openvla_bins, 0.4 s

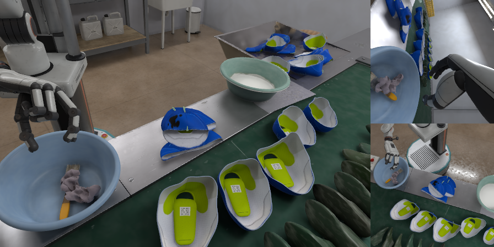R -332 39 599, 26 96 -7, 96 -26 3, 70, tips 21 20 176, 34 112 178, 9 112 178, -14 57 94, -30 56 84. Camera 1447, 6 -77 -64

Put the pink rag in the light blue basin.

done
